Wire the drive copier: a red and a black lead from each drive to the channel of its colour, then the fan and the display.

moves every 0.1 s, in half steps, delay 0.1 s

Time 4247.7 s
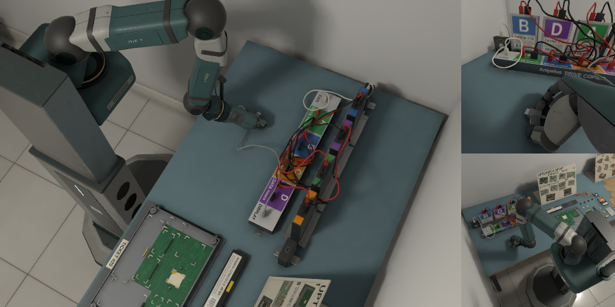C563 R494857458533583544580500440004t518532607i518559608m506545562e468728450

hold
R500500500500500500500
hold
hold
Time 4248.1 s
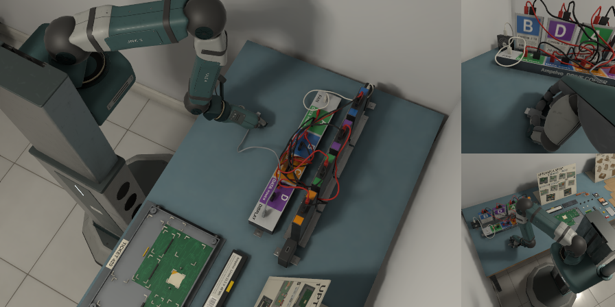C563 R494857458533584544580500440004t518532607i518559608m506545562e468728450

hold
R500502500t500503498i501495498
R500504500t500502498i501496498m500500501
R500506500m500499502
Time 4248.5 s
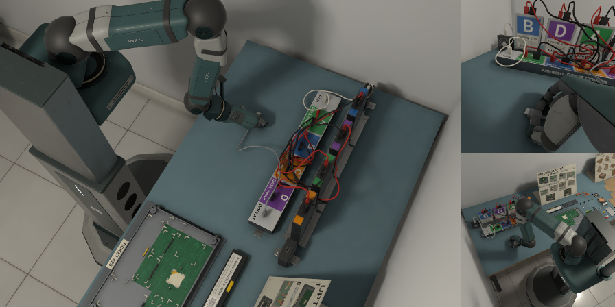C563 R494857458533584544580500440004t518532607i518559608m506545562e468729450

R500506500t499501499m500499503
R500506500
R500506500m500500502
hold
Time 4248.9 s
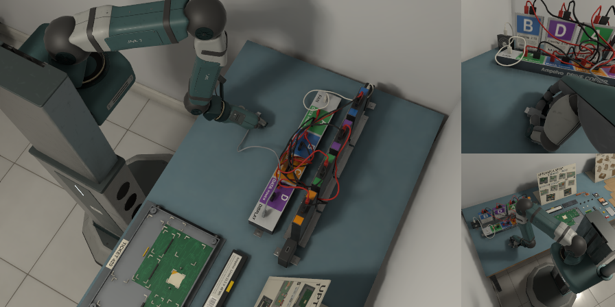C563 R494858458533584544580500440004t518532606i519559608m506544565e468729450

hold
hold
Rt499503498i501494497
Rt499506497i501492496
Rt499507496i501491495m500500499
R500502500m500500498
Rm500500497
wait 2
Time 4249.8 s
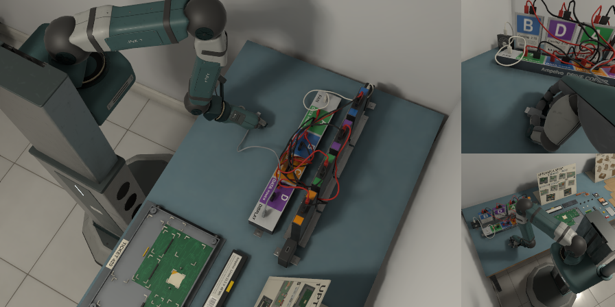C563 R494858458533584544580500440004t518532606i518559608m506545563e468729450

R500494500
R502484499
R504480499t500506497i502492496m500501500
R503478500t499503498i501494497
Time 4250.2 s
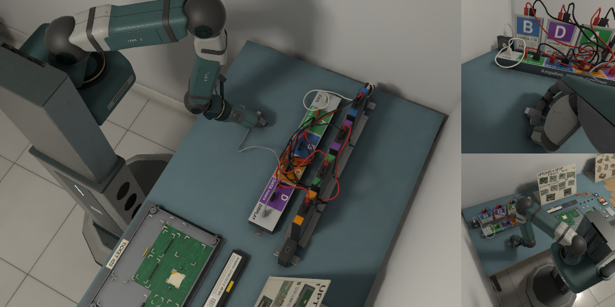C563 R494855458533584544580500440004t518532607i518559608m506545563e468726450

R502480499t499502499i501495498
R502482499
R502488499
Rt500502498
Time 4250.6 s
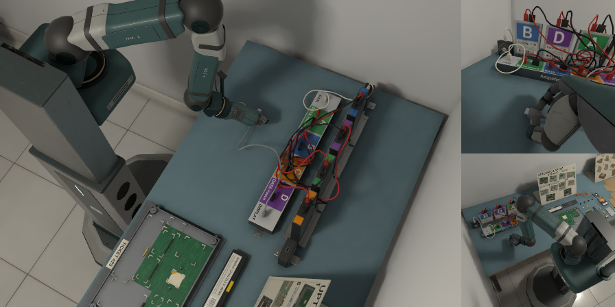C563 R494852458533584544580500440005t517532607i518559608m506545563e467722450

hold
hold
R508490501
R517478504
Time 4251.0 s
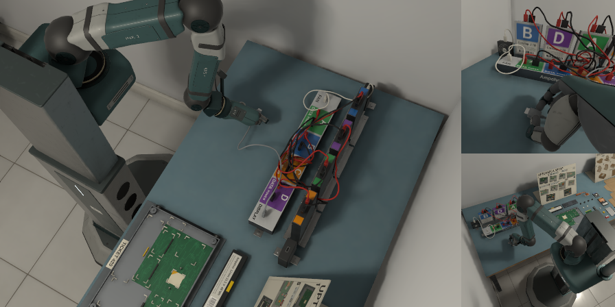C563 R495851458533584544580500440004t517532607i518559608m506545563e467721450

R519464507
R516454510502500499500
R516440516503500497500
R515430521505498496500
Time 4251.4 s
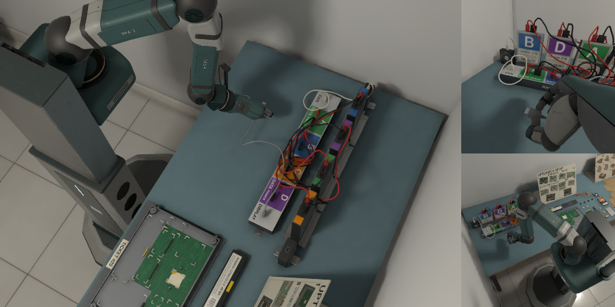C563 R499841460533583545580500441004t517532607i518559608m506545563e463712451

R511420525505498496500
R503416526505498496500
R499414527506498495500
R495422525507498496500
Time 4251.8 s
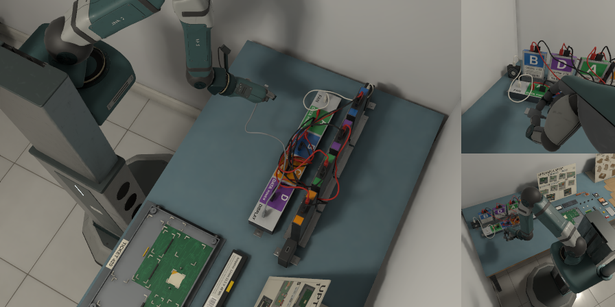C563 R500823465535580548581499442004t517532607i518559608m506545563e454695454

R496452517
hold
hold
R501500502
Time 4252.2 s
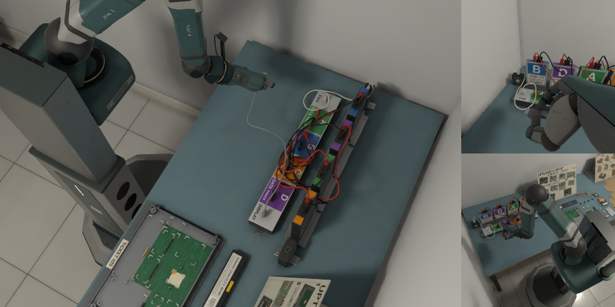C563 R500817467536579550581500442004t517533607i518559608m506545563e450690455

hold
B499500500
B491500501
B476500502
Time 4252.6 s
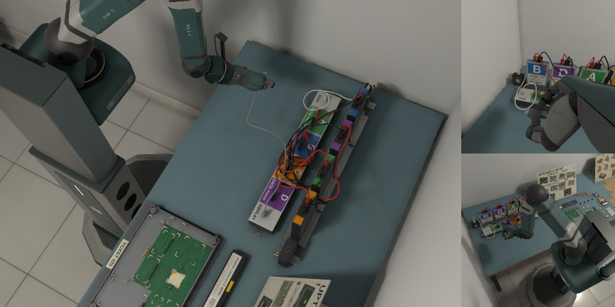C563 R499817467535579550581500442004t517532607i518559608m506545563e449690454

R497498497502500499500 B461500502
B450500502
B446500503
B449500503
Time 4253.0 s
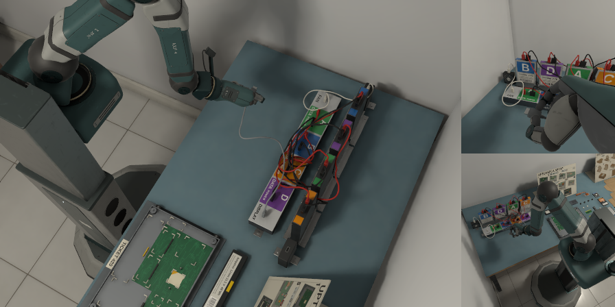C563 R489817450536579551582500442004t517532607i518559608m506545563e439690438

B459500503
B473500502
R503502503 B489500501
hold
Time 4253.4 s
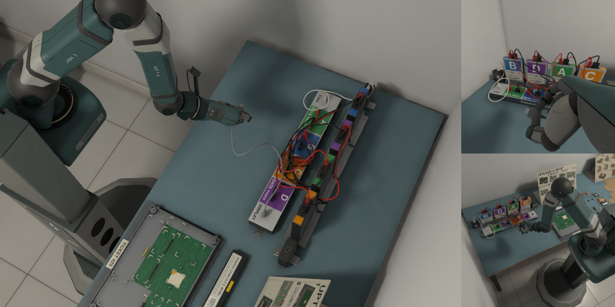C563 R482817440535578551582500443004t517533607i518559608m506545563e433690427

hold
hold
hold
hold
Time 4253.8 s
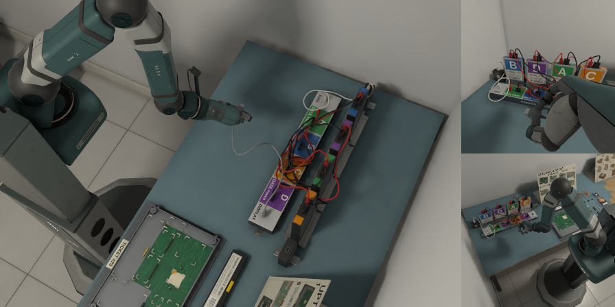C563 R483817440535579551582500443004t517533607i518559608m506545563e433690428

hold
R510500512500498500500
R520502525500494500500t500502499i501494496m500499501
R530504540500492500500
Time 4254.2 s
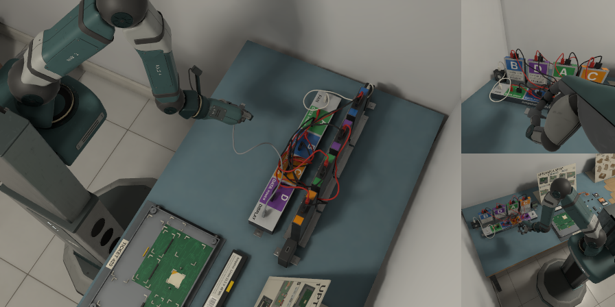C563 R485817443534579551583500444004t517532607i518559608m506545563e433690429

R538502549500490500500
R543500563500486500500
R548500577500484500500
R550498586500484500500
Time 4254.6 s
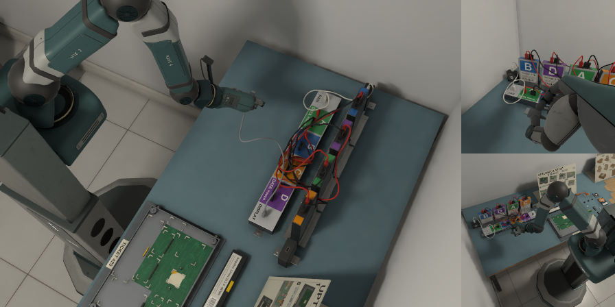C563 R494818456529579554588500453004t518532607i518559608m506544564e434692435

R543496584500484500500t500504498i501493496m500501499
R525496552500490500500
R508498519t500505497i502492495
Ri502493496
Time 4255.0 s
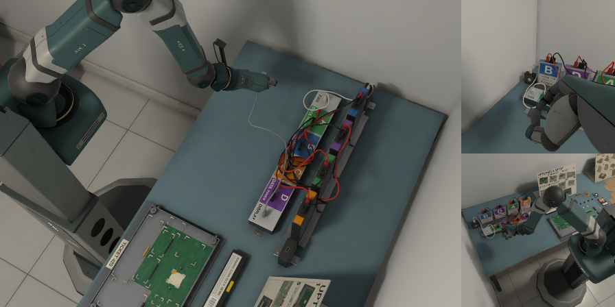C563 R500817468525579556591500459005t518532607i518559608m506545563e434694441

Rt500502498i501495497
Rt500502499
hold
B496500500
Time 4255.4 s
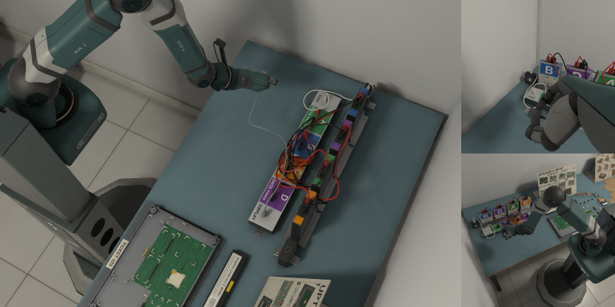C563 R500817468525579556591500459005t518532607i518559608m506545563e434694441

B484500501
B469500502
B455500503
B448500504
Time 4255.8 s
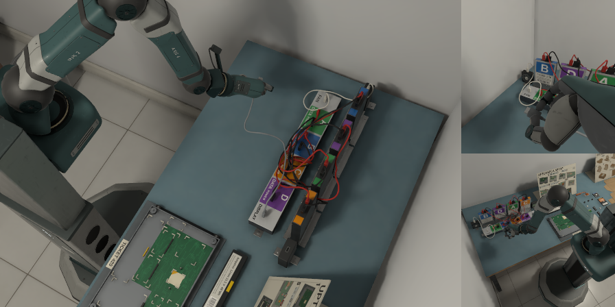C563 R494818458525579556591500460005t518532607i518559607m506545563e428694431

B447500504
B454500503
B467500502
B483500501
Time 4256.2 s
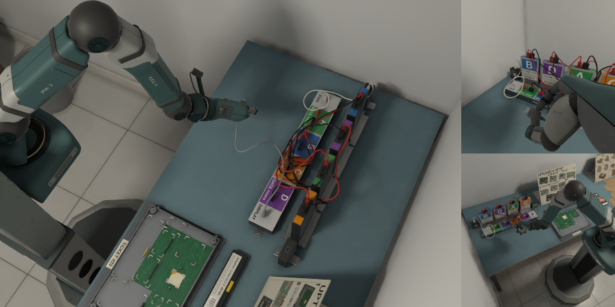C563 R483817442524579557592500460005t518532607i518559607m506545563e418694415

hold
hold
hold
hold
